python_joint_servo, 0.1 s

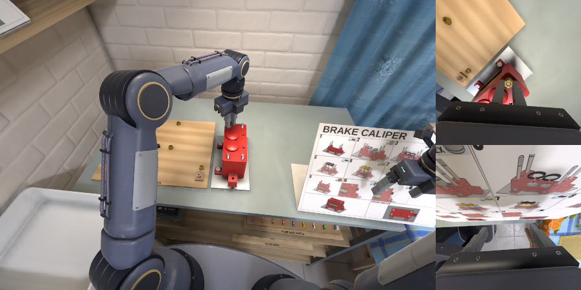R joints -32 18 -69 97 1 65 -42, 382 -420 967, 0 1 -100, 12 -99 -1, 92. L joints -21 45 -2 65 -18 77 73, 561 74 967, 0 -1 -100, 74 -67 1, 16. Torso joints 452. Base. Head 12 50. Camera 47 15 1461, 62 13 -77, 20 -98 0
right.servo_j([-0.557, 0.317, -1.212, 1.692, 0.018, 1.132, -0.738])
right.gripper.move(0.092)
left.servo_j([-0.366, 0.780, -0.032, 1.138, -0.306, 1.350, 1.268])
left.gripper.move(0.016)
torso.move(0.452)
base.move(0.000, 0.000, 0.000)
head.move(0.203, 0.878)

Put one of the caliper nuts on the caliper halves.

left.servo_j([-0.306, 0.779, 0.076, 1.145, -0.380, 1.365, 0.760])
left.gripper.move(0.000)
